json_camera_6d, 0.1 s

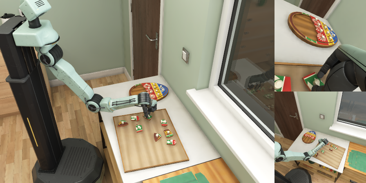R 75 155 1841, 2 80 60, 39 -56 73, 10, tips 20 36 148, 21 77 150, 8 53 89, -13 48 79. Base. Camera 2025, -2 -80 -60
{"arm": {"position": [0.075, 0.155, 1.841], "rotation": [-0.920, -0.224, 0.323, 0.393, -0.560, 0.730], "gripper": 0.010, "thumb": [0.020, 0.036, 0.148], "index": [0.021, 0.077, 0.150], "middle": [0.008, 0.053, 0.089], "ring": [-0.013, 0.048, 0.079]}, "base": [0.000, 0.000, 0.000]}

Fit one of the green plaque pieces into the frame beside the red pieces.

{"arm": {"position": [0.075, 0.156, 1.842], "rotation": [-0.920, -0.222, 0.324, 0.392, -0.560, 0.730], "gripper": 0.010, "thumb": [0.020, 0.036, 0.148], "index": [0.021, 0.076, 0.150], "middle": [0.008, 0.053, 0.090], "ring": [-0.014, 0.048, 0.079]}, "base": [0.000, 0.000, 0.000]}
